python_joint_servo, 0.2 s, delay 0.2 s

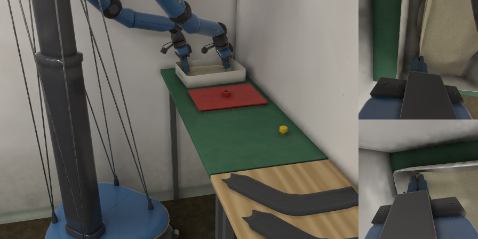R joints 6 36 35 7 -44 33, 708 -263 30, 45 3 -89, -59 -74 -33, 8. L joints -34 35 40 4 -63 -10, 557 -121 30, 14 -17 -98, -67 -74 3, 2. Torso joints 777. Base. Camera -1146 -1193 744, 75 49 -44, 54 -84 -3
right.servo_j([0.103, 0.630, 0.603, 0.114, -0.775, 0.569])
right.gripper.move(0.008)
left.servo_j([-0.591, 0.618, 0.691, 0.069, -1.100, -0.167])
left.gripper.move(0.002)
torso.move(0.777)
base.move(0.000, 0.000, 0.000)

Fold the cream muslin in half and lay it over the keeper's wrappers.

right.servo_j([0.103, 0.629, 0.608, 0.113, -0.780, 0.570])
right.gripper.move(0.023)
left.servo_j([-0.593, 0.615, 0.702, 0.069, -1.108, -0.164])
left.gripper.move(0.016)
